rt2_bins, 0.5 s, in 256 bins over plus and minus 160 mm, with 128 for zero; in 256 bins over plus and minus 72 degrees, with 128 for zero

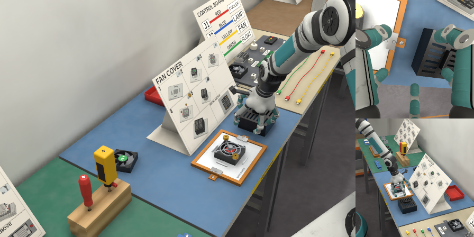R 659 -242 97, 33 -11 -94, -21 -98 4, 105, tips 0 -65 147, 55 -18 147, 34 47 147, -34 47 147, -55 -18 147. Base. Camera -108 618 922, 66 -46 -59, -58 -82 -1

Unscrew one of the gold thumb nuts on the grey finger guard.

0 102 176 124 142 126 88 147 128 140 128 115 132 128 120 117 128 136 117 128 141 132 128 128 128 128
